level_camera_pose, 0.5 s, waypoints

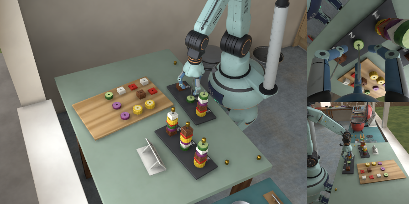R 197 960 1122, 2 100 1, -67 2 -74, 57, tips 0 -36 147, 32 18 147, -32 18 146. Base. Camera 1054, 1 69 73, 100 -2 0
R549740530502600501433502426057t500500500i500500500m500500500 B500500500

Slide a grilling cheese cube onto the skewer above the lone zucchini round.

R533723538502600501438502421060t500497500i501501500m499501500
